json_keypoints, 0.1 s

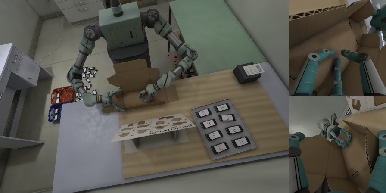R 476 -97 936, 5 99 -9, 0 -9 -100, 142, tips 0 -93 139, 89 51 134, -87 50 135. L 482 29 871, 1 -75 -66, -1 -66 75, 19, tips 0 18 147, 15 -9 146, -14 -9 146. Base. Camera 926 90 1785, -44 -4 -90, 17 98 -13
{"right": {"points": [470.3, -216.7, 947.3, 476.1, -89.8, 1016.8, 475.4, -104.9, 855.5], "thumb": [0.0, -92.5, 139.0], "index": [89.2, 50.7, 134.3], "middle": [-87.3, 49.8, 134.9]}, "left": {"points": [481.2, 118.9, 950.4, 481.9, 16.2, 885.3, 482.1, 42.2, 856.1], "thumb": [0.0, 18.3, 146.7], "index": [14.9, -9.1, 146.4], "middle": [-14.4, -8.8, 146.3]}, "base": [0.0, 0.0, 0.000]}

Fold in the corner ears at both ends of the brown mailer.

{"right": {"points": [471.2, -216.5, 946.6, 477.3, -89.7, 1016.4, 476.4, -104.5, 855.0], "thumb": [0.0, -92.4, 139.0], "index": [86.9, 50.1, 135.7], "middle": [-84.8, 48.3, 136.7]}, "left": {"points": [480.8, 116.5, 938.4, 481.1, 4.6, 883.4, 481.1, 49.8, 833.1], "thumb": [0.0, 18.4, 146.7], "index": [30.1, -22.7, 151.4], "middle": [-29.6, -25.6, 152.2]}, "base": [0.1, 0.1, 0.000]}
